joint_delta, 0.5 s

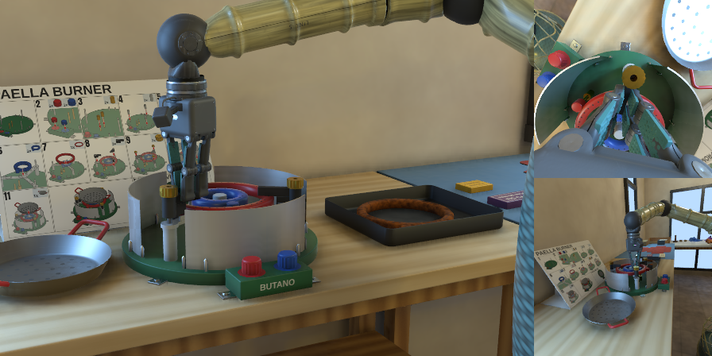R joints 114 6 72 85 116 79 -31, 726 193 112, 0 -1 -100, 97 22 0, 9. Torso joints 534. Base. Camera -290 748 406, 80 -55 -24, -57 -82 0

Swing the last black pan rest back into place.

R489499509490491506422491 B500500500
